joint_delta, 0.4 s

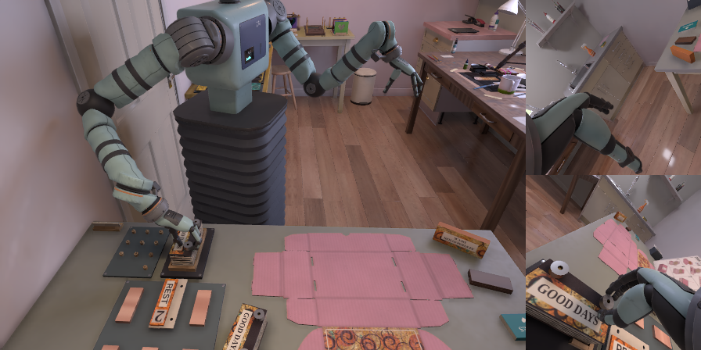R joints -54 37 28 106 102 -52 -43, 97 -516 902, 0 1 -100, 98 18 0, 26, tips 13 20 104, 20 58 106, 5 59 105. L joints 37 -1 6 104 41 -128 49, 524 184 1116, 0 0 -100, -100 0 0, 81, tips 13 10 103, 18 -89 104, 3 -90 105. Torso joints 402. Base. Camera 527 -976 1519, -34 75 -57, 92 40 -3

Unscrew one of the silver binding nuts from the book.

R509511497483535473453489t499506500i500498499m500493500
